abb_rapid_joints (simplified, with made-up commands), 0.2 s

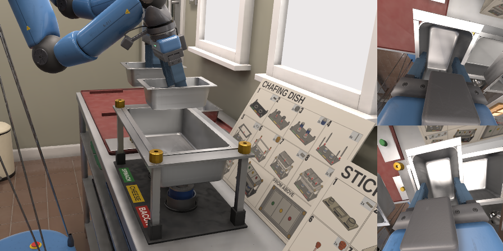R joints 38 16 112 12 -113 -31, 471 -466 270, 30 0 -95, -1 -100 0, 67. L joints -49 47 60 0 -106 49, 473 -245 269, 0 0 -100, -1 -100 0, 66. Torso joints 816. Base. Camera 153 -1382 490, 34 88 -32, 94 -35 4
T_ROB_R: MoveAbsJ [37.7,15.7,111.5,11.5,-112.8,-31.2], v10, fine, tool0;
T_ROB_R: g_MoveTo 67.2;
T_ROB_L: MoveAbsJ [-49.4,46.7,59.9,0.2,-106.4,49.2], v10, fine, tool0;
T_ROB_L: g_MoveTo 66.4;
Set_torso [815.6];
Set_base [0.0,0.0,0.0];

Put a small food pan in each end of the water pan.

T_ROB_R: MoveAbsJ [37.7,15.7,111.7,11.5,-112.9,-31.2], v40, fine, tool0;
T_ROB_R: g_MoveTo 71.7;
T_ROB_L: MoveAbsJ [-49.4,46.6,60.1,0.2,-106.5,49.2], v40, fine, tool0;
T_ROB_L: g_MoveTo 71.4;
Set_base [-0.6,-8.1,0.0];
